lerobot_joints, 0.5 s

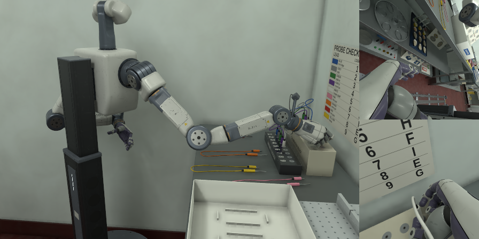R joints 18 44 32 71 20 -50 67, 555 -770 131, 77 0 -64, 3 -100 4, 11, tips 18 29 106, 18 66 108, 7 43 74, -10 41 63, -21 39 59. L joints -35 16 -11 125 79 -93 18, 99 27 15, -83 -56 -3, -51 73 46, 96, tips 15 12 123, 21 -106 124, 4 -106 125, -13 -107 122, -28 -104 102. Torso joints 770. Base. Camera -656 -1246 591, 64 70 -31, 74 -67 1
{"right_j1.pos": 17.6, "right_j2.pos": 43.6, "right_j3.pos": 32.0, "right_j4.pos": 70.8, "right_j5.pos": 19.8, "right_j6.pos": -49.5, "right_j7.pos": 67.0, "right_grip.pos": 11, "right_thumb_x.pos": 17.6, "right_thumb_y.pos": 28.7, "right_thumb_z.pos": 106.0, "right_index_x.pos": 17.6, "right_index_y.pos": 65.8, "right_index_z.pos": 107.7, "right_middle_x.pos": 6.6, "right_middle_y.pos": 43.5, "right_middle_z.pos": 73.7, "right_ring_x.pos": -10.3, "right_ring_y.pos": 41.4, "right_ring_z.pos": 63.5, "right_little_x.pos": -21.1, "right_little_y.pos": 38.6, "right_little_z.pos": 58.7, "left_j1.pos": -34.5, "left_j2.pos": 16.2, "left_j3.pos": -11.5, "left_j4.pos": 124.8, "left_j5.pos": 78.7, "left_j6.pos": -92.7, "left_j7.pos": 17.7, "left_grip.pos": 100, "left_thumb_x.pos": 15.0, "left_thumb_y.pos": 12.0, "left_thumb_z.pos": 123.1, "left_index_x.pos": 21.1, "left_index_y.pos": -105.6, "left_index_z.pos": 124.2, "left_middle_x.pos": 4.0, "left_middle_y.pos": -106.2, "left_middle_z.pos": 125.3, "left_ring_x.pos": -12.6, "left_ring_y.pos": -106.9, "left_ring_z.pos": 121.5, "left_little_x.pos": -28.2, "left_little_y.pos": -104.4, "left_little_z.pos": 102.2, "t1.pos": 769.9, "forward.pos": 0.0, "left.pos": 0.0, "turn_left.pos": 0.0}

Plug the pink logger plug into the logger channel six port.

{"right_j1.pos": 7.6, "right_j2.pos": 46.1, "right_j3.pos": 43.2, "right_j4.pos": 81.5, "right_j5.pos": 26.8, "right_j6.pos": -57.9, "right_j7.pos": 63.8, "right_grip.pos": 12, "right_thumb_x.pos": 17.2, "right_thumb_y.pos": 28.4, "right_thumb_z.pos": 106.0, "right_index_x.pos": 18.1, "right_index_y.pos": 66.4, "right_index_z.pos": 107.6, "right_middle_x.pos": 6.6, "right_middle_y.pos": 43.5, "right_middle_z.pos": 73.9, "right_ring_x.pos": -10.3, "right_ring_y.pos": 40.3, "right_ring_z.pos": 65.7, "right_little_x.pos": -20.7, "right_little_y.pos": 38.7, "right_little_z.pos": 59.0, "left_j1.pos": -34.5, "left_j2.pos": 16.2, "left_j3.pos": -11.5, "left_j4.pos": 124.8, "left_j5.pos": 78.7, "left_j6.pos": -92.8, "left_j7.pos": 17.7, "left_grip.pos": 100, "left_thumb_x.pos": 15.0, "left_thumb_y.pos": 12.0, "left_thumb_z.pos": 123.1, "left_index_x.pos": 21.1, "left_index_y.pos": -105.6, "left_index_z.pos": 124.2, "left_middle_x.pos": 4.0, "left_middle_y.pos": -106.2, "left_middle_z.pos": 125.3, "left_ring_x.pos": -12.6, "left_ring_y.pos": -106.9, "left_ring_z.pos": 121.5, "left_little_x.pos": -28.2, "left_little_y.pos": -104.3, "left_little_z.pos": 102.2, "t1.pos": 769.9, "forward.pos": 0.0, "left.pos": 0.0, "turn_left.pos": 0.0}
